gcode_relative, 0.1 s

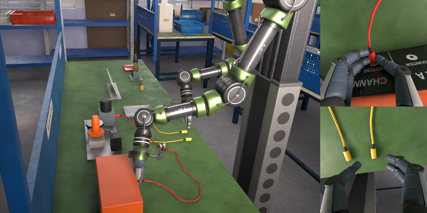R 235 -159 860, -4 0 -100, -6 -100 0, 58, tips 0 -38 146, 12 37 147, -12 37 147. L 575 252 857, 7 -1 -100, 28 96 1, 8, tips 0 9 142, 12 -18 144, -12 -12 147. Base. Camera 753 1143 1571, -25 -88 -41, -97 26 4

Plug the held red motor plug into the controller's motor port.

T1 G91 G1 X0.5 Y0.1 Z-0.1 A0.0 B0.0 C0.0 S58.5
T2 G91 G1 X-6.0 Y0.1 Z-0.4 A0.0 B0.0 C0.0 S0.0
M100 (base) 0.4 0.1 0.0
